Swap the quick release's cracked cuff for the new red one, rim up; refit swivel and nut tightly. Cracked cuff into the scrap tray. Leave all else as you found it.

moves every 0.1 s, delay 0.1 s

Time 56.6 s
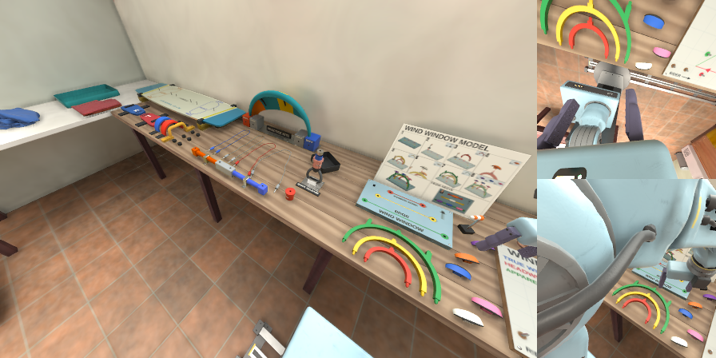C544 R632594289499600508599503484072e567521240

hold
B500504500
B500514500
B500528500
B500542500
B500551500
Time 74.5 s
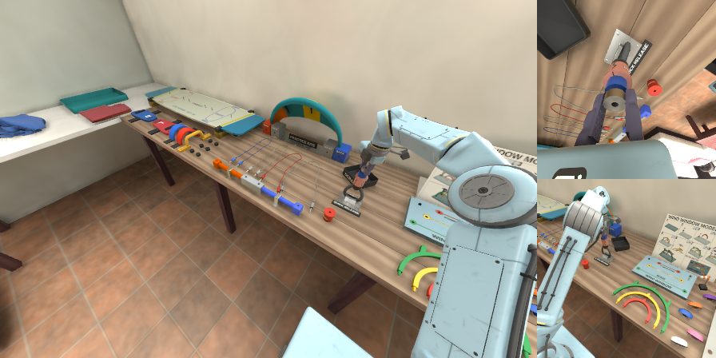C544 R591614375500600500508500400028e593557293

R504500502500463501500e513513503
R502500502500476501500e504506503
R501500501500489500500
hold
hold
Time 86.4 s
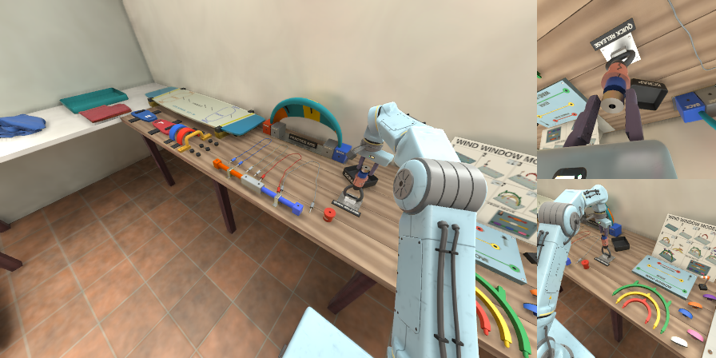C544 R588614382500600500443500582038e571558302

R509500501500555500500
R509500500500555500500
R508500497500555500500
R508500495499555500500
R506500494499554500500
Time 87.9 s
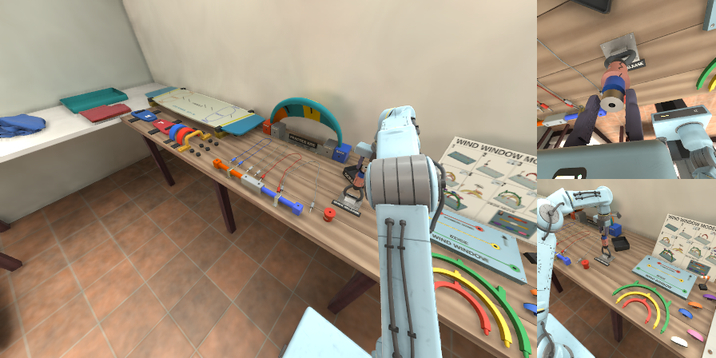C544 R594613375499600500572500430038e556557303

hold
hold
R500500501500500500462
R499500502
hold
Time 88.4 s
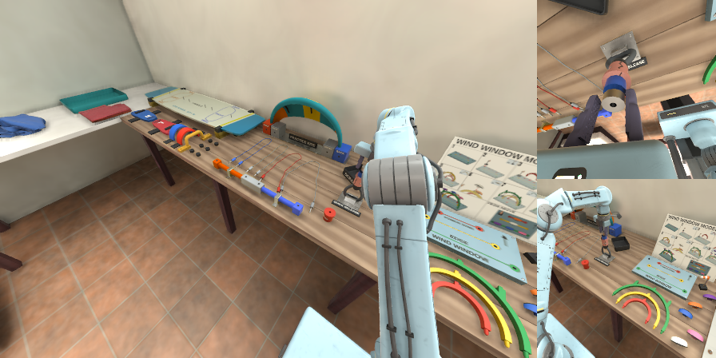C544 R593613375499600500568500427038e555557303

R500500501500498500500
R501500501500488500500
R502500502500476500500
R502500504500462500500
R502500505500450500500
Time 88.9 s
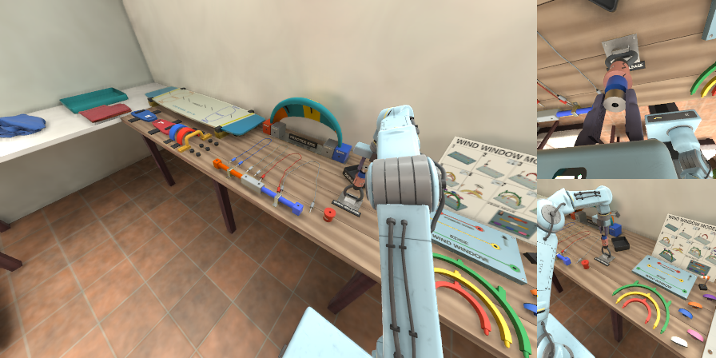C544 R594614376500600500585500447028e557557303

R501500506500446500500
R500500506501445500500
R498500506501445501500
R497500505500445501500
R496500505500445501500
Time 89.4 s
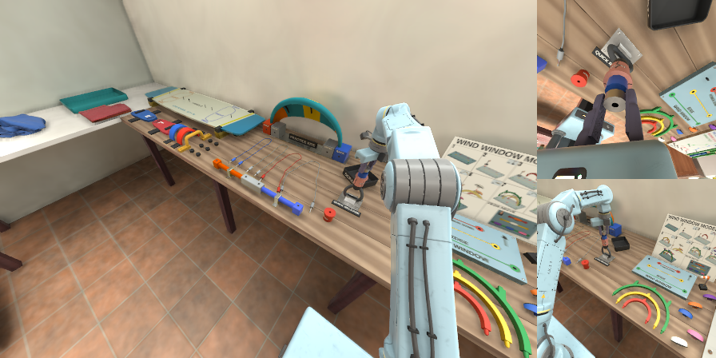C544 R594613380500600500589500546028e565558303

R495500504500445501500
R494500502500445501500
R494500501500446501500
R493501500500446501500
R493501498500444501500
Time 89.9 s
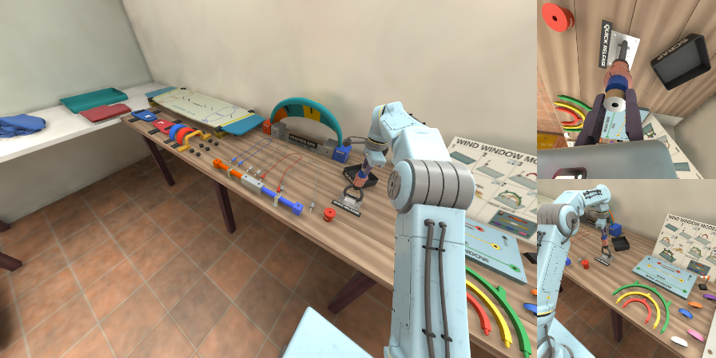C544 R591613382501600500505500600028e569559303

R494501497500445501500
R494501496500446501500
R495501495500445501500
R496501494500445501500
R498501493500445501500
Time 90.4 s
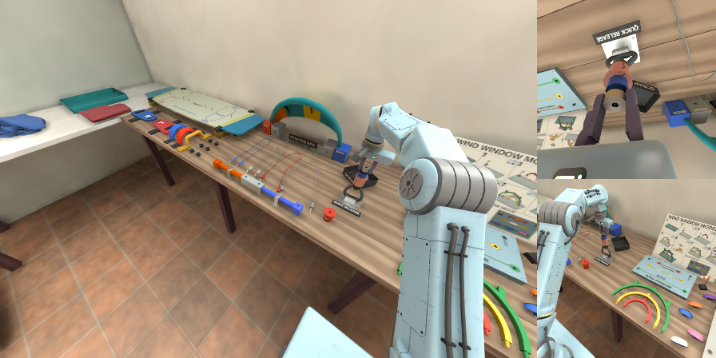C544 R588613380501600500416500554028e573556300

R499501493499446501500
R500501493499446501500
R502501493500447501500
R503500494500448501500
R504500494499448501500
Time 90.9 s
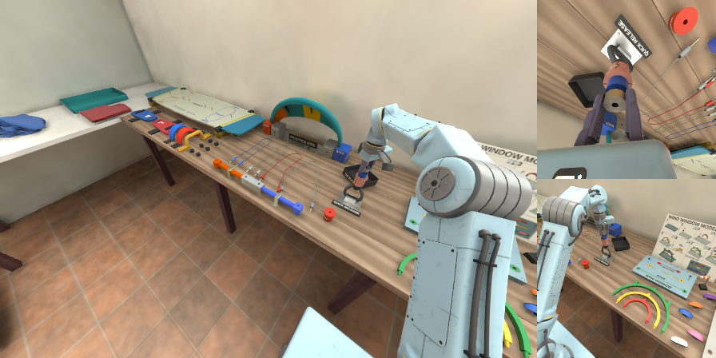C544 R588613377500600500410501457028e578553296

R505499495500448501500
R505499496500449501500
R506498498499450501500
R506498499499450501500
R506498500500450501500
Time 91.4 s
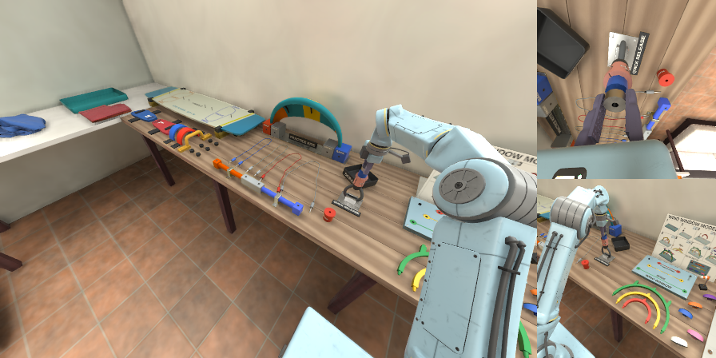C544 R591613375500600500485500401028e583553294

R506498501500450501500e513507500
R505497502500453501500e520511501
R504497502500462500500e518511501
R502497502500473500500
R501497501500486501500
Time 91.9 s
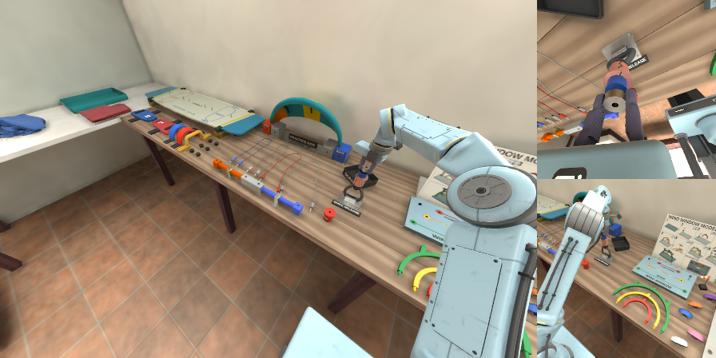C544 R594613375500600500563500422028e591557293

hold
hold
R500498500500500500510
R500499500
R500501499
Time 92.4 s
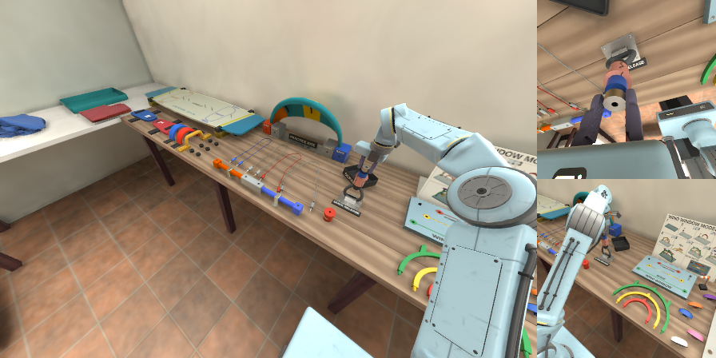C544 R594613376500600500569500427036e592558294

R501503498500502501500
R501502497500512500500
R499501496500524500500
R495501496500535500500e486489498
R493500497500544500500e478486499
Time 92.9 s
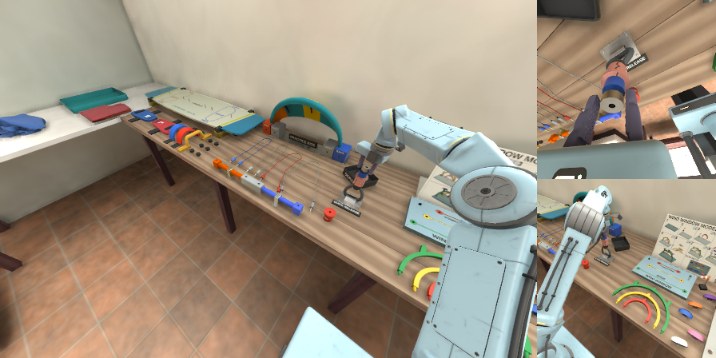C544 R594614374500600500548500412038e592556293

R492499499500548500500
R493500499500549500500
R493500501499550499500
R492499503499550499500
R493500504500551500500
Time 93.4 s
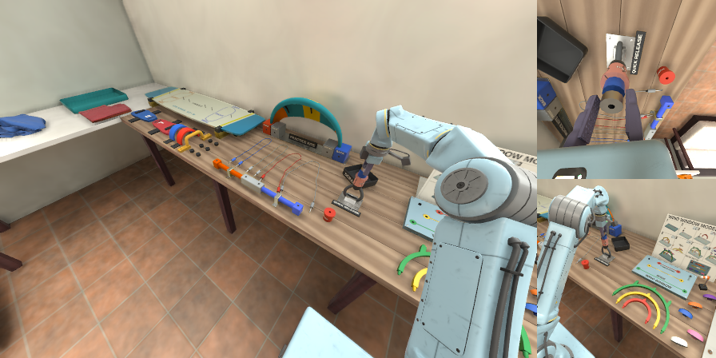C544 R589613374500600500460500409038e583552293

R494500505500551500500
R495500506500552499500
R496501508500554499500
R498500508500555500500
R500500509500555500500
